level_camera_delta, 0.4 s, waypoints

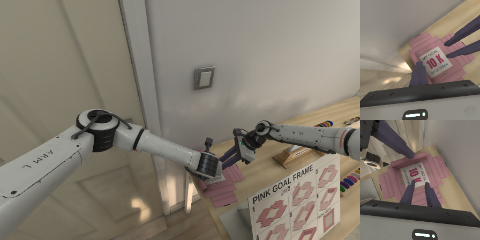R 208 550 378, -45 89 6, 22 4 97, 34. L 95 549 353, 7 86 51, 99 0 -14, 0. Base. Camera 610, 0 60 80, 100 0 0

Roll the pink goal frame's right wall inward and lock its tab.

R559499520495550489500 L525503510507547495501 B500500500
